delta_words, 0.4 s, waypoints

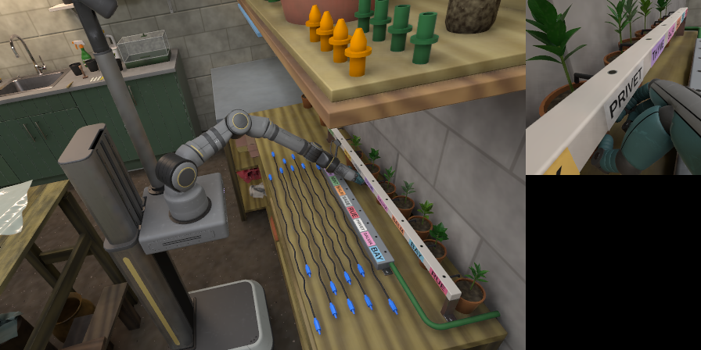R 280 789 958, 74 63 23, 30 0 -95, 11, tips 14 23 90, 14 56 91, 5 37 62. Base. Camera 814, -8 60 80, 99 13 0

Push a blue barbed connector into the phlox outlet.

R left 54 up 46 near 7 tipaway 0 open 1t500499500i500500500m500500500 B500500500
